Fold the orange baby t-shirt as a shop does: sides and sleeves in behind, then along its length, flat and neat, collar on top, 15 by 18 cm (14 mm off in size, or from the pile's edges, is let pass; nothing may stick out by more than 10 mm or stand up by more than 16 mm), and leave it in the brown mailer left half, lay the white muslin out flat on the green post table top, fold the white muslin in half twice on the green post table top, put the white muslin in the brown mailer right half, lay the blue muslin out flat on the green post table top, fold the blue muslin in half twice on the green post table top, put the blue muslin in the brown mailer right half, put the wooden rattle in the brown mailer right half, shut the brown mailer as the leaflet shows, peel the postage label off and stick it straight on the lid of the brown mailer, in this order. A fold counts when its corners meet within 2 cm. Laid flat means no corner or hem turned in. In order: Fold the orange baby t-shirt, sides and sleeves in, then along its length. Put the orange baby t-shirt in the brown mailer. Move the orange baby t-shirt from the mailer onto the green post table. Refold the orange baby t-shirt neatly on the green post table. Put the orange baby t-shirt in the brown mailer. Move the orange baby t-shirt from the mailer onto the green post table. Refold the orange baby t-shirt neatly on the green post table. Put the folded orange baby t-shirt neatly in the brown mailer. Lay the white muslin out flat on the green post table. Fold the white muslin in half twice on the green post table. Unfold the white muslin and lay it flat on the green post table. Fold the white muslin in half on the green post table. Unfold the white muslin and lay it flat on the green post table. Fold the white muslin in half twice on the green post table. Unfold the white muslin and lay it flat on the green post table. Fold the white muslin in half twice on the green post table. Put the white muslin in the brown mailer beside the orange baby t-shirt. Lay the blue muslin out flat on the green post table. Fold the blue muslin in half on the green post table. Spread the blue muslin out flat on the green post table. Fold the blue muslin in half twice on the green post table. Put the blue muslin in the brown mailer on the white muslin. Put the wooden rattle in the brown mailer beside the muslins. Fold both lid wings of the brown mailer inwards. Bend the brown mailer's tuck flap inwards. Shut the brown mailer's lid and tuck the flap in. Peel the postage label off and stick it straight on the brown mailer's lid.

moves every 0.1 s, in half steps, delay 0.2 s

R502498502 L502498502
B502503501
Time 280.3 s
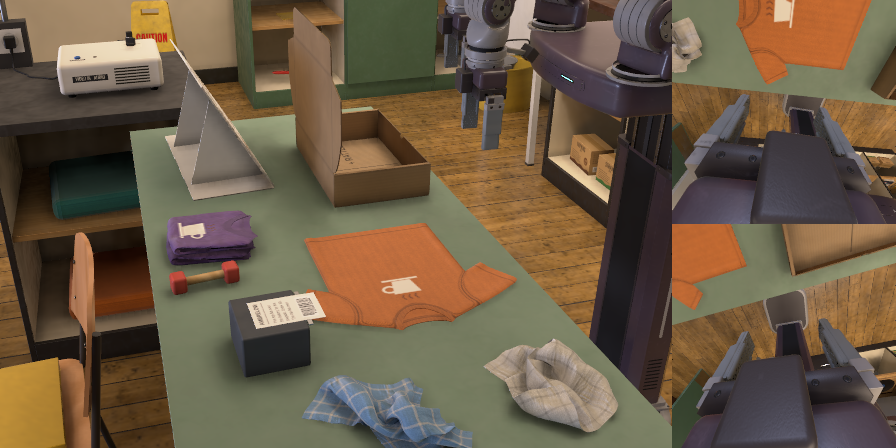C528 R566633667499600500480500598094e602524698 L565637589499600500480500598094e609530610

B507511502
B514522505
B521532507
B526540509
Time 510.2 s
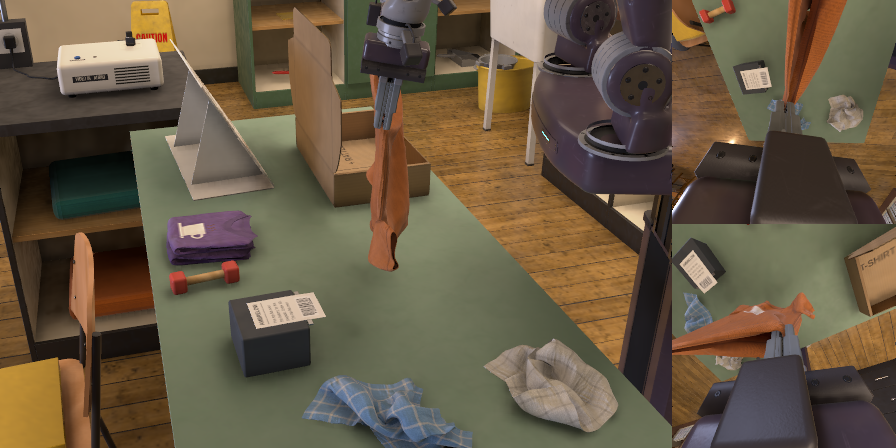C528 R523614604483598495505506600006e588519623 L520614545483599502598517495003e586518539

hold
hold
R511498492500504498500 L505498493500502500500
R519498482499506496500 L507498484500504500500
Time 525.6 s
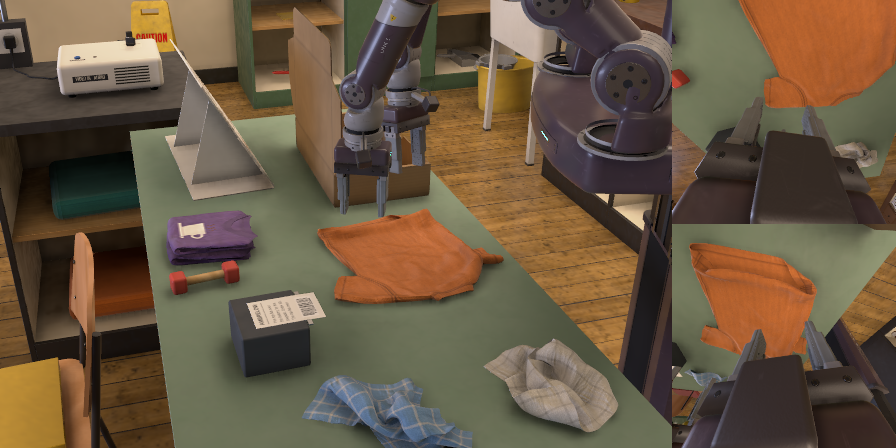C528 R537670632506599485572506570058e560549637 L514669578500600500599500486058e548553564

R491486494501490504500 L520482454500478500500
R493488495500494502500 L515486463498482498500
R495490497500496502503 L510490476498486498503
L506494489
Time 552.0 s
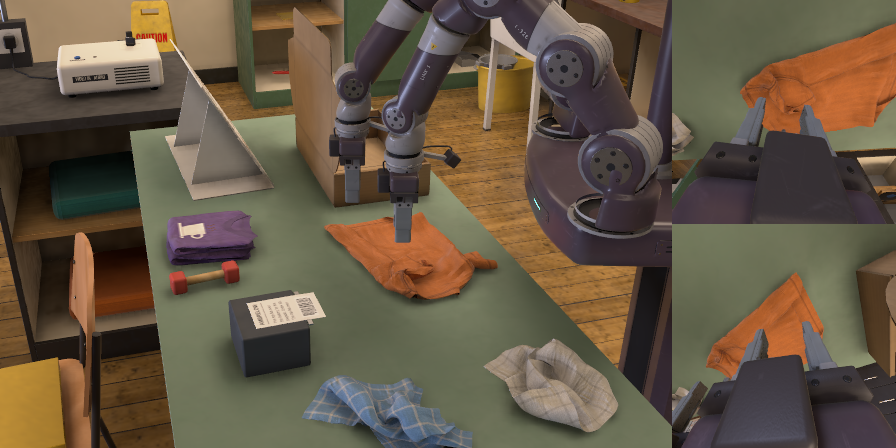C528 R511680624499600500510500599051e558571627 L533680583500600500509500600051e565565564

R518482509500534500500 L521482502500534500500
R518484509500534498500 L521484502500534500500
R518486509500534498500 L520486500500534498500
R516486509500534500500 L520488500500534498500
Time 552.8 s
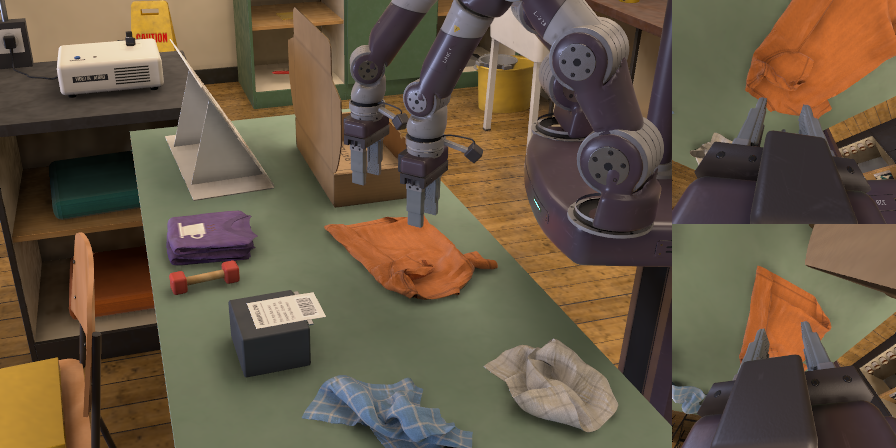C528 R518674629500600500560500580045e564565629 L542674584500600500559500581045e573559562

R511490506500522500500 L513492502500522500500
R509492504500516500500 L510494500500516500500
R506496501500510500500 L508496499500508500500
hold
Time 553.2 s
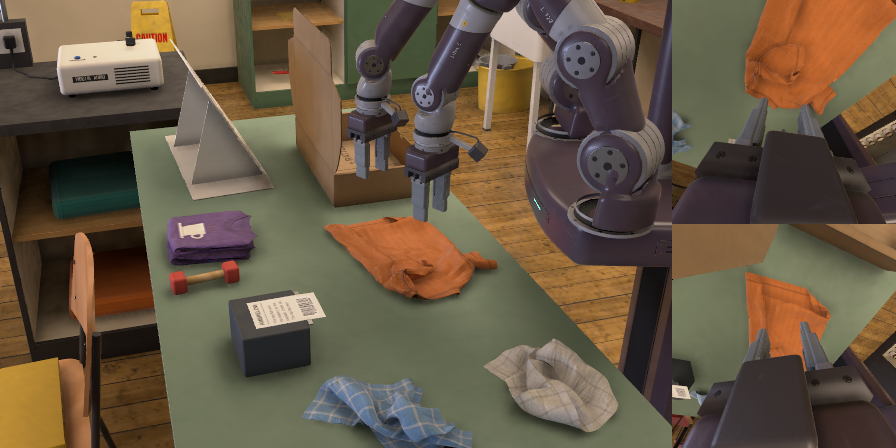C528 R520672630500600500572500569045e567563630 L545672584500600500572500569045e576557562

L502498500
hold
hold
R500502498500502500500 L500502498500494500500
R497508496500504500503 L499506496500486500500
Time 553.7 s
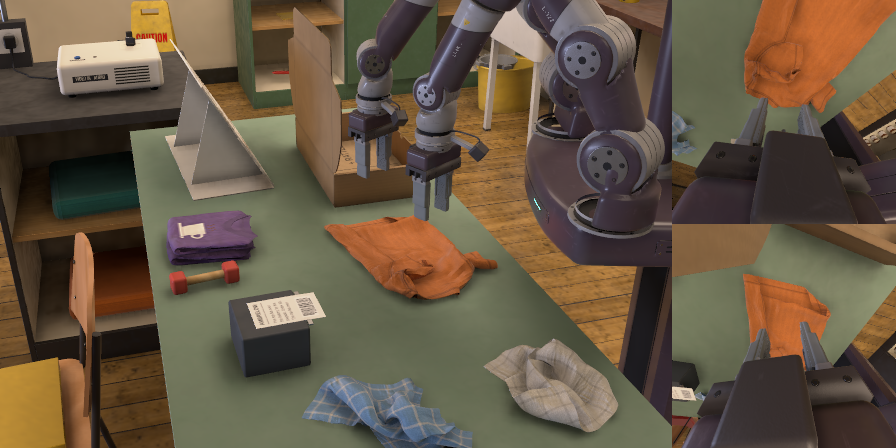C528 R520672630500600500574500568045e567563630 L545672584500600500573500569045e576557562

R495514493500508500500 L497510496500480500500
R494518491500510500500 L497514496500474500500
R492522489500512500500 L497516494500468500500
R492522489500512502505 L495516495500466500500
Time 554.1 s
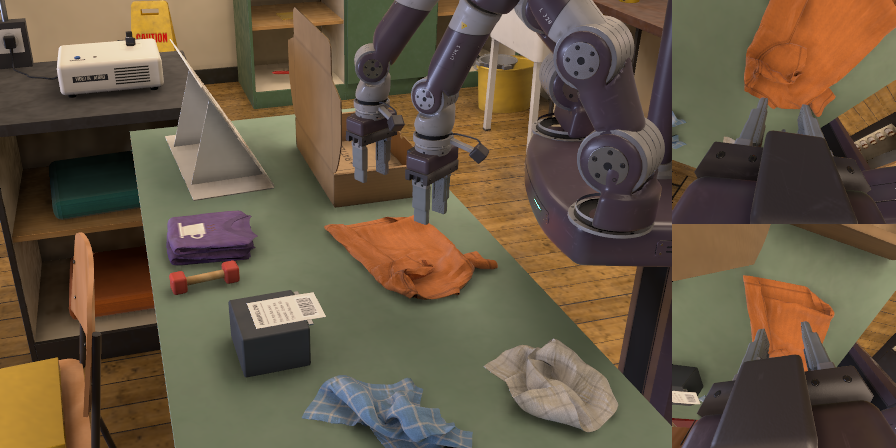C528 R519675629500600500577500563048e564565630 L544674584500600500562500579045e574559562

R492524489500514502500 L495516495500466500500
R492524489500514500503 L497516494500466502500
R494524489500512500500 L495516495500466502500
R494524489500512502503 L495518495500466500500
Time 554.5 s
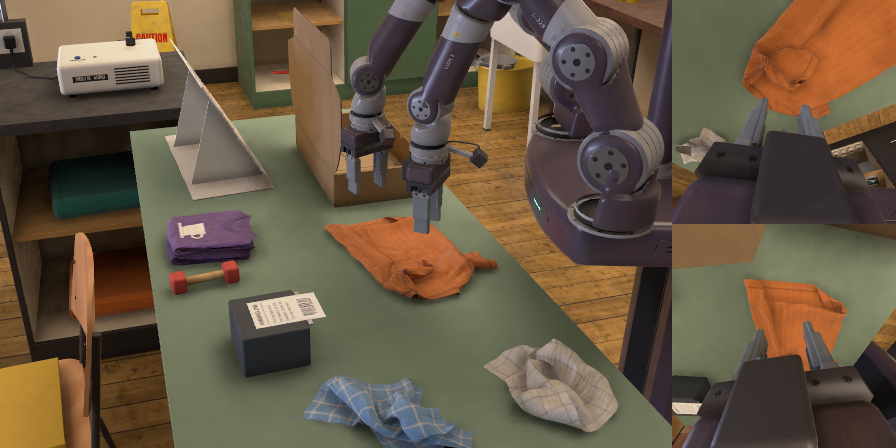C528 R516681627500600500584500555056e560570628 L543678583500600500539500592045e571561563

R494526491500514502500 L495518495500466500500
R495526493500514500500 L495518495500466500500
R497526493500510500500 L495520495498466500500
R499526494500508502500 L495520495498466500500
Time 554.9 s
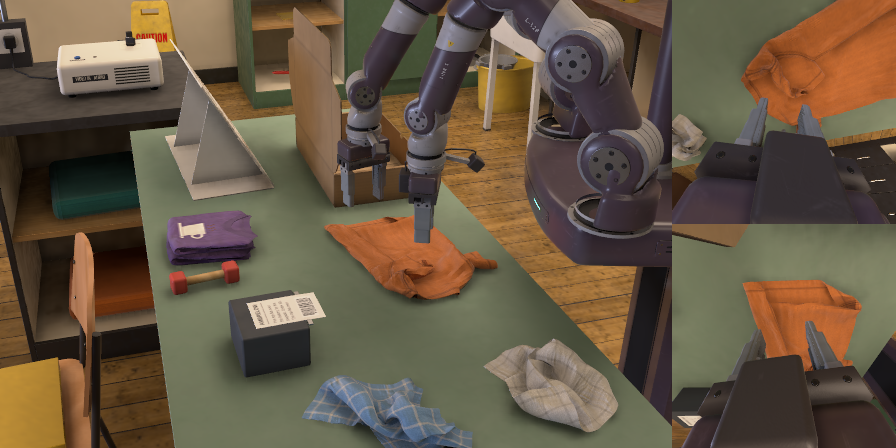C528 R515687625500600500589500546059e556574627 L541683582501600500513500599045e567564564

R501528494 L495520495500466502500
R501528494 L495522495500468502500
R501530494 L495524495500468502500
R501530496 L495524495500466500500
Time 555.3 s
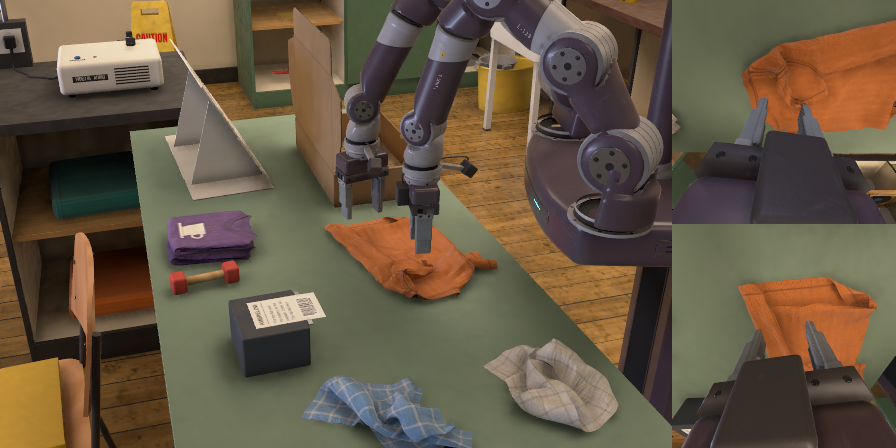C528 R514694624500600500590500543059e553579626 L539688581500600500487500599045e564568566

R501528496 L495522495500468500500
R501524496 L495518497500472502500
R502518498 L497514496500478502500
R502514498 L498510498500484500500
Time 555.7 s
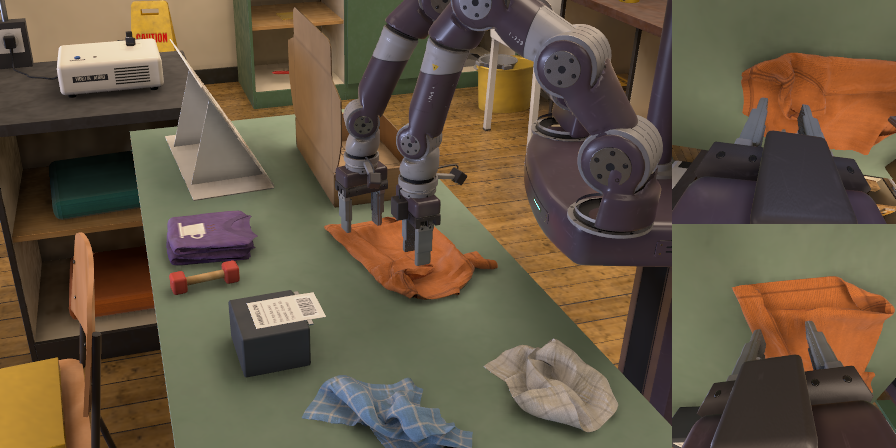C528 R514701623500600500590500543059e550583625 L538693580500600500463500593045e560572567

L500506498500492500500
hold
R502498500
hold
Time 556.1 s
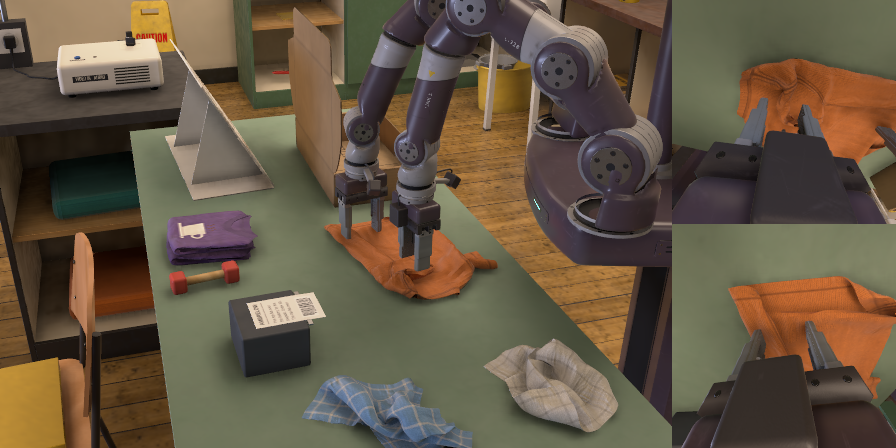C528 R514703622500600500590500543059e549585625 L537695580500600500456500590045e559573567

hold
R502500500 L500502500
R502502500 L496506501500500500497
R502504500 L494512501
R502506500 L492516501
R502506500 L496518501
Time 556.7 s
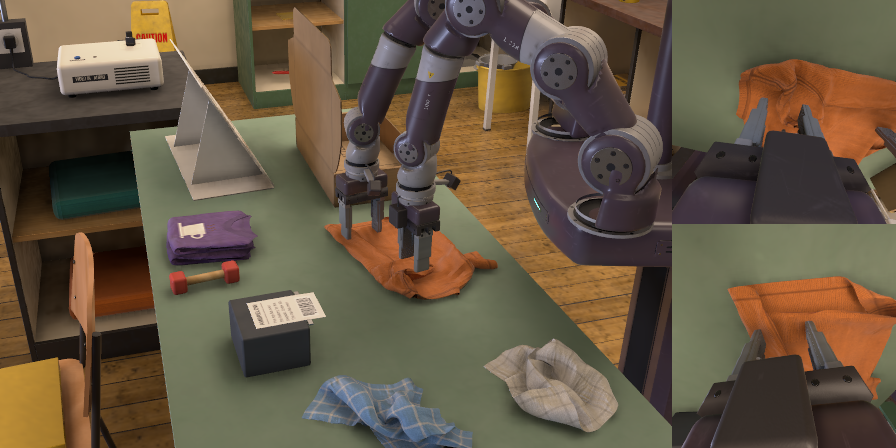C528 R514703622500600500590500543059e549586625 L536696580500600500456500590042e558575567

R502506500 L498520500
R502506500 L502520500
R502506500 L502518498
R502506500 L502514500
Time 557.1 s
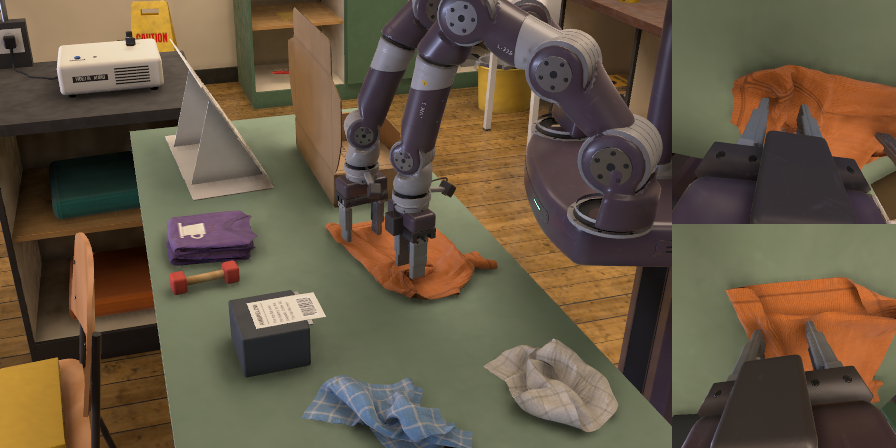C528 R514705622500600500590500543059e548587625 L535701580501600500456500590042e555579569

L500510500
R504506499500500498500 L500504500
hold
hold
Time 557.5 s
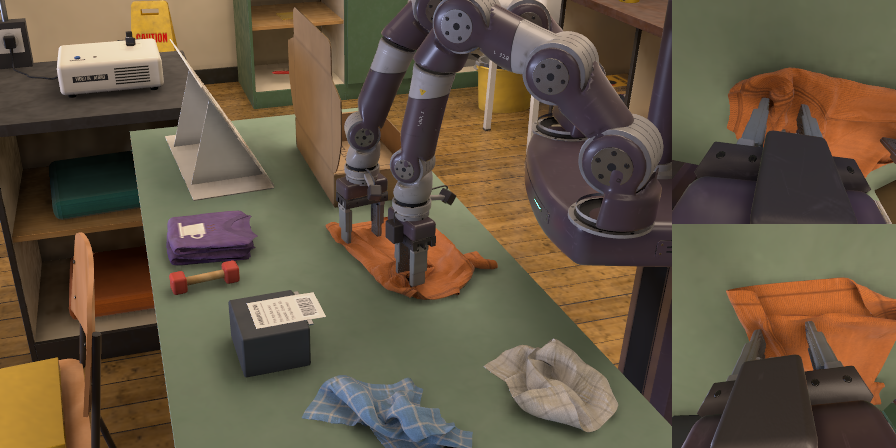C528 R514705622499600500590501543059e548587625 L535704580500600500456500590042e554581569

L502500498500500500494
L501500496500500500490
L503500493
L503498493500500500490
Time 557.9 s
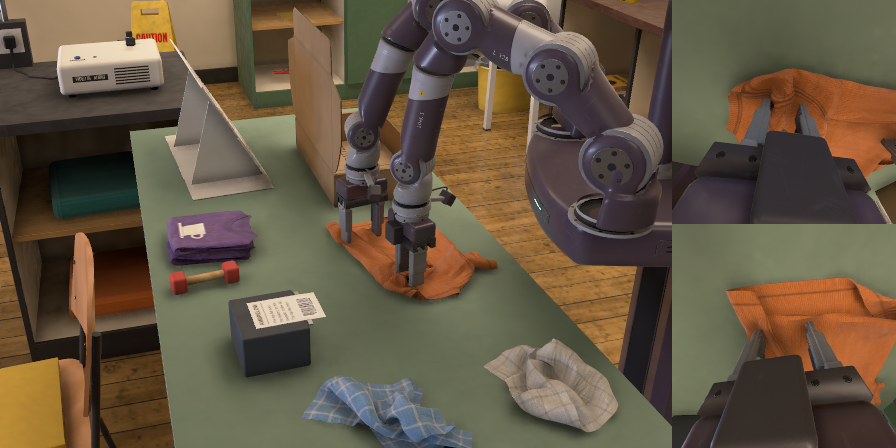C528 R514705622499600500590501543059e548587625 L535704580500600500456500590032e554581569

L503498495500500500490
L503498495500500500496
L505500495
L505500495500500500493
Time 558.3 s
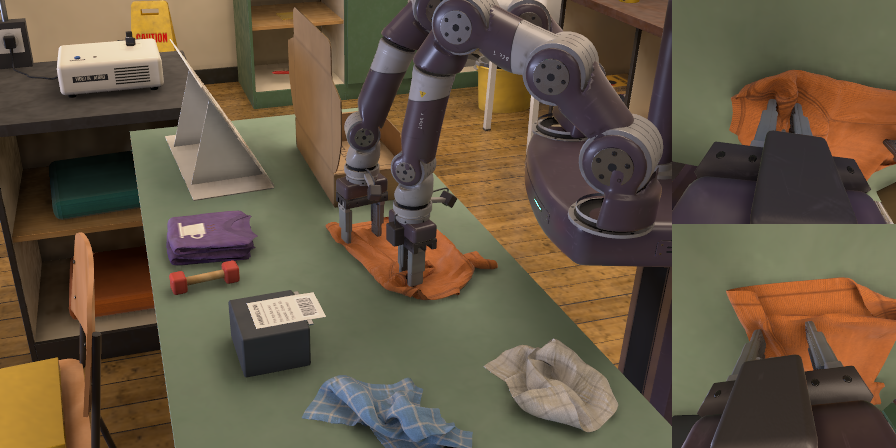C528 R514705622499600500590501543059e548587625 L536704578500600500456500590018e554581568

L503498493
L503498493500500500497
L503498495
L503498495
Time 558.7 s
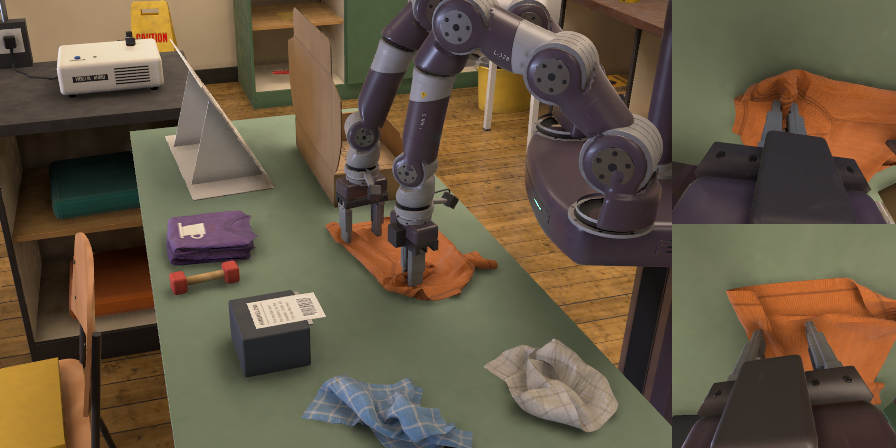C528 R514705622499600500590501543059e548587625 L536704577500600500456500590006e554581568

L503500495
hold
hold
L502498500500500500495
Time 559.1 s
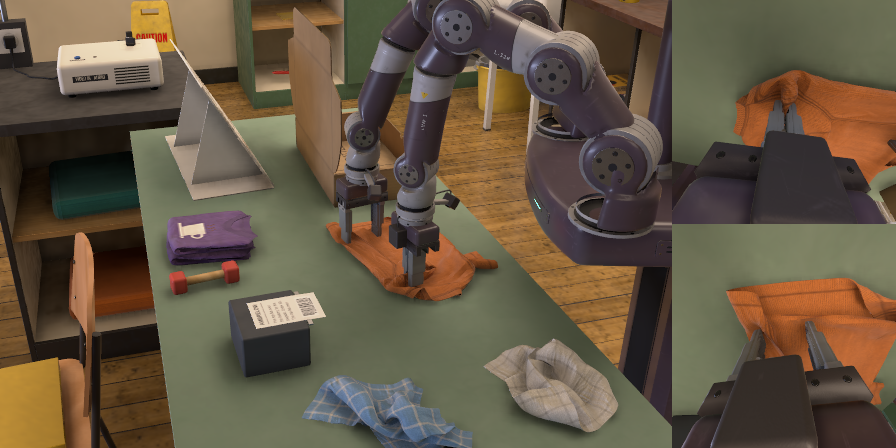C528 R514706622499600500590501543059e548587625 L537704577500600500456500590006e554581567

hold
hold
hold
hold
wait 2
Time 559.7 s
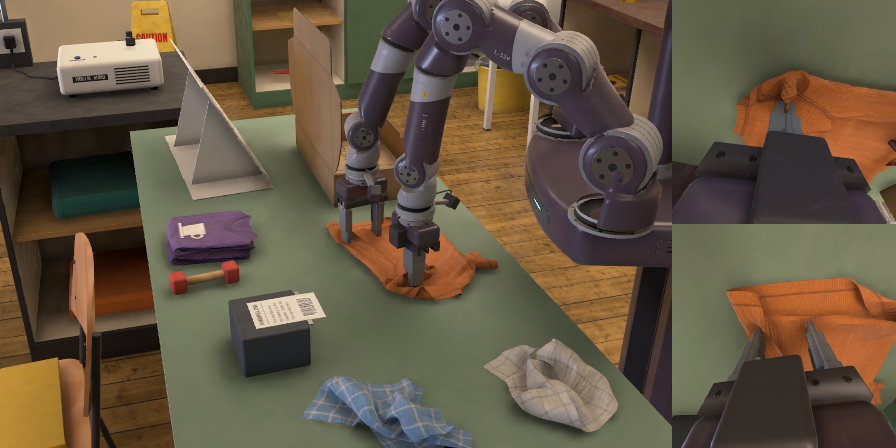C528 R514706622499600500590501543059e548587625 L537704577500600500456500590003e554580567

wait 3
L503498495
L507498493
L508498490
L508498490
L508498490
L508496490
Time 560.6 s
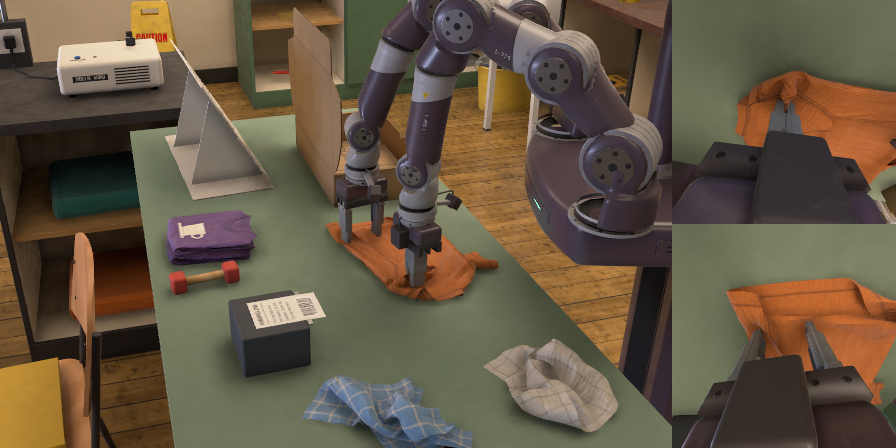C528 R514706622499600500590501543059e548587625 L538704575500600500456500590003e554580567

L511496492
R502498500500500500500 L500500502
hold
hold
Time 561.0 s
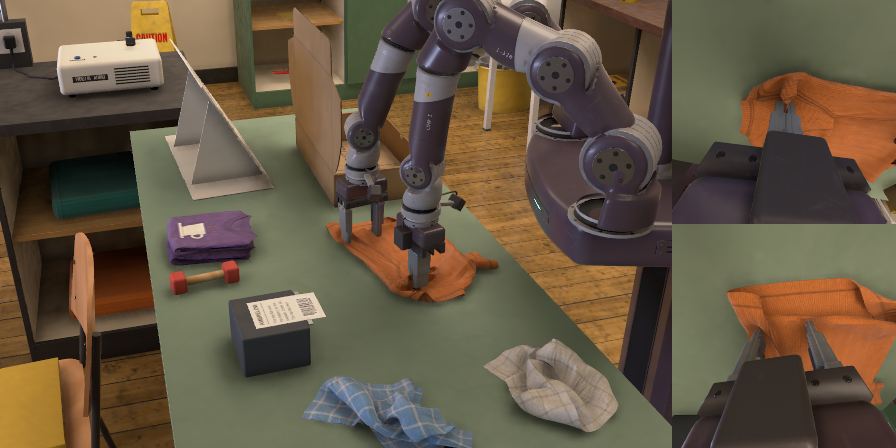C528 R514705622499600500590501543059e548587625 L539703574500600500456500590003e554579566

hold
L502498500
hold
L501500494500500500515
L503502483
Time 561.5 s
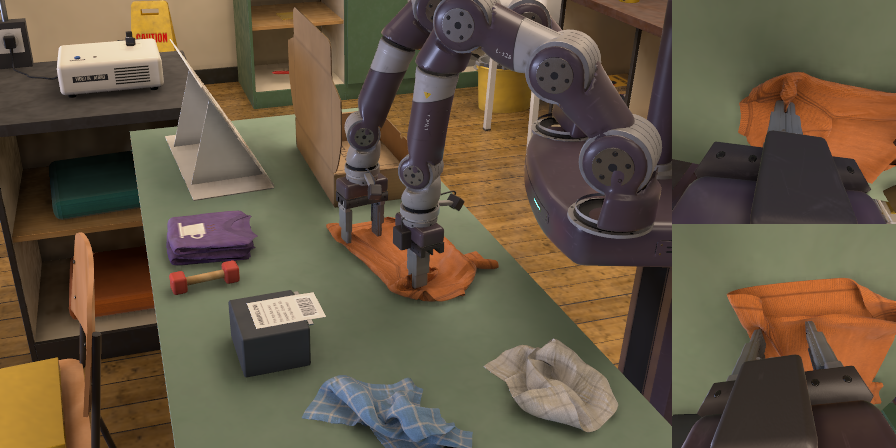C528 R514705622499600500590501543059e548587625 L538704574500600500456500590003e554579566

L505504475
L506502468
L508500466
L507500464
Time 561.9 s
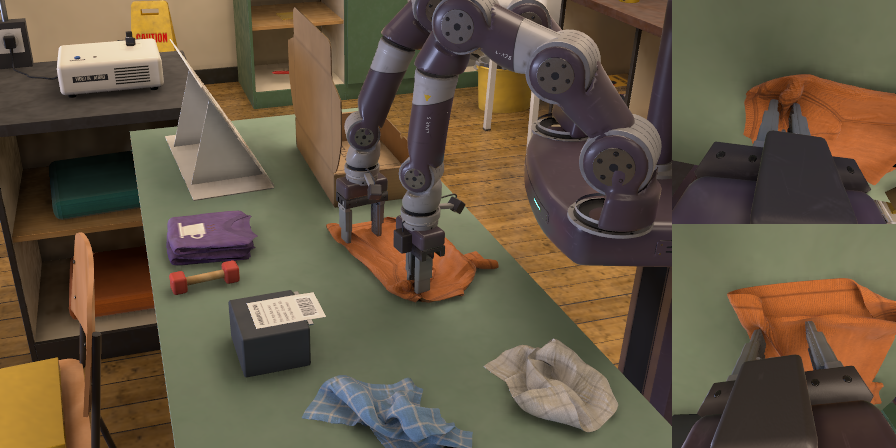C528 R514705622499600500590501543059e548587625 L539704570501600500456500590018e553580563

L507500464
L507500462
L507498462
L509498464
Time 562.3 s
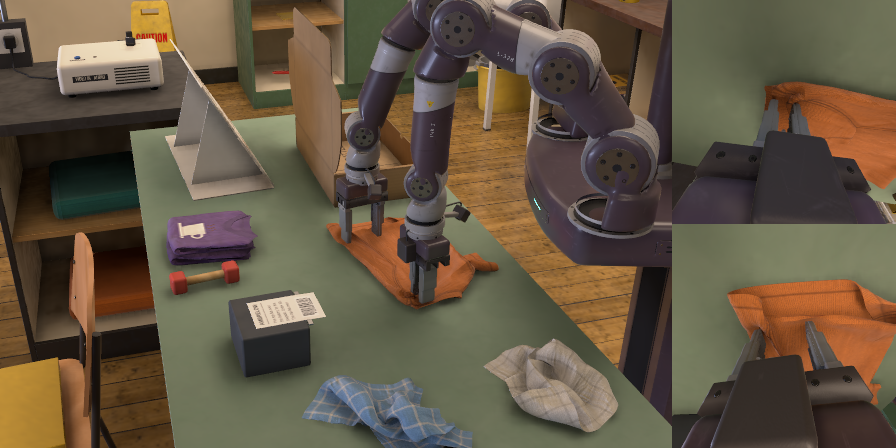C528 R514705622499600500590501543059e548587625 L540704562500600500456500590018e551579557

L507490474500500500504
L504478489
L502470500500500500504
L501466504
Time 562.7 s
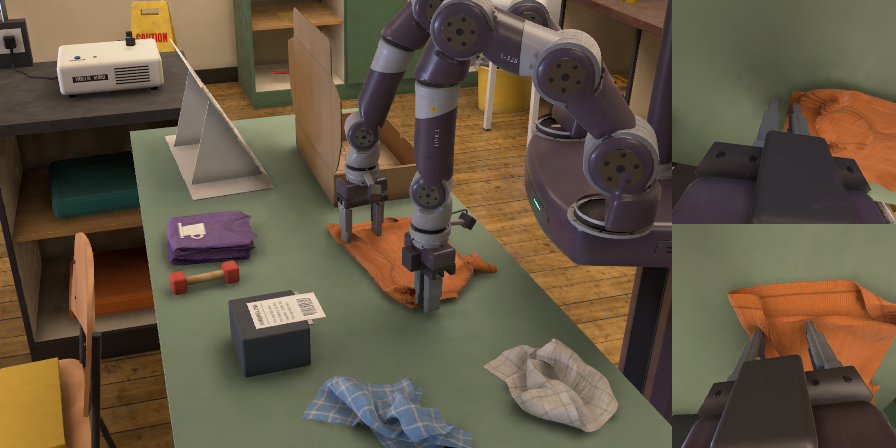C528 R514705622499600500590501543059e548587625 L541703556500600500456500590022e552576553

L503468507500500500503
L505472515
L504474524500500500504
L505476528
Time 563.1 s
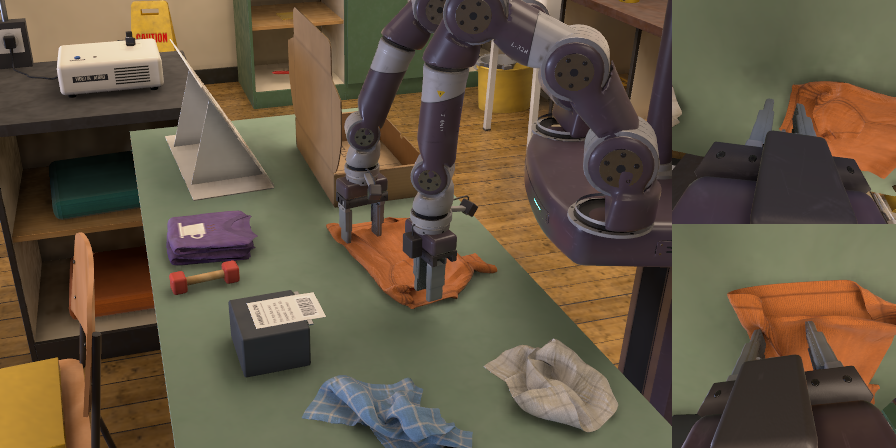C528 R514705622499600500590501543059e548587625 L542696557500600500456500590029e557571553

L506478531500500500503
L506478533
L506476533500500498504
L506476531
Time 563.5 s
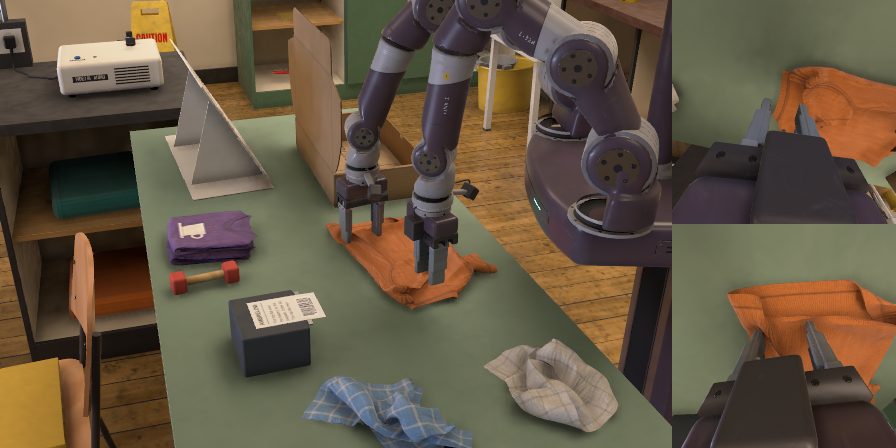C528 R514705622499600500590501543059e548587625 L543691564500600500456500590036e562567557

L504482524
L504492511
hold
hold
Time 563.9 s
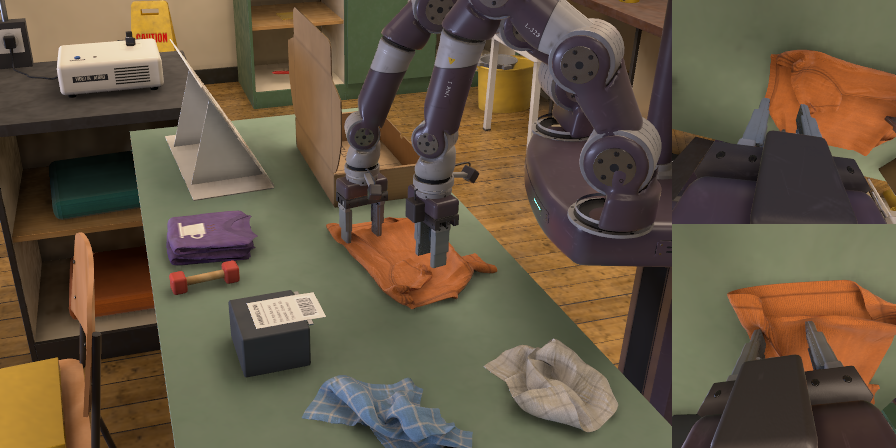C528 R514705622499600500590501543059e548587625 L543687569500600500456501590040e565565559

L500500500500506500503
L498502502500514500508
L496506503500522500500
L496506503500526502508
